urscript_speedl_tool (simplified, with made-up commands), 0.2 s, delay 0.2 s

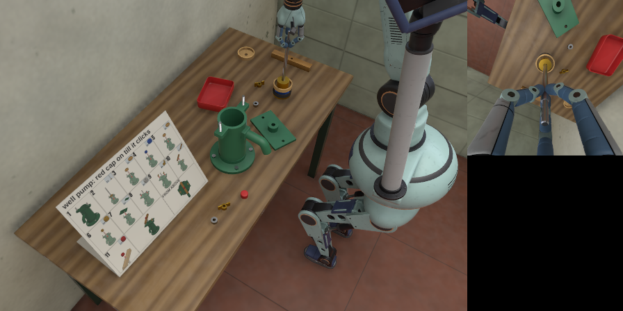R 188 920 1175, 1 100 0, -86 1 52, 6, tips 0 -10 146, 9 4 146, -11 8 147. Base. Camera 1897, 0 80 60, 100 0 0

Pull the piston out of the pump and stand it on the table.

speedl(in_tool([0.002, -0.003, 0.020, 0.00, 0.00, 0.00]), a=5)
rq_move(219)
set_thumb([0.000, 0.000, 0.000])
set_index([0.000, 0.000, 0.000])
set_middle([0.000, 0.000, 0.000])
set_base([0.000, 0.000, 0.00])
